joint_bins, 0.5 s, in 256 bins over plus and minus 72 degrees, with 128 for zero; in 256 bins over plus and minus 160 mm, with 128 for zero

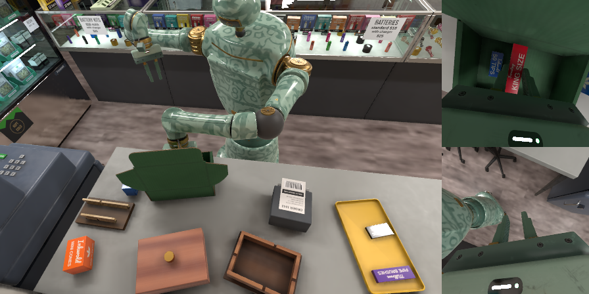R joints 99 66 -47 129 -111 125 -40, 400 -234 1050, 15 31 -94, 91 -42 0, 26. L joints 112 19 -98 86 -139 113 73, 608 117 902, 26 26 -93, 69 -73 -1, 29. Torso joints 207. Base. Camera 839 537 1601, -45 -44 -78, -64 76 -6

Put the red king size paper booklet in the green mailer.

128 128 128 128 128 128 128 60 120 127 126 126 124 122 133 102 128 128 128 128
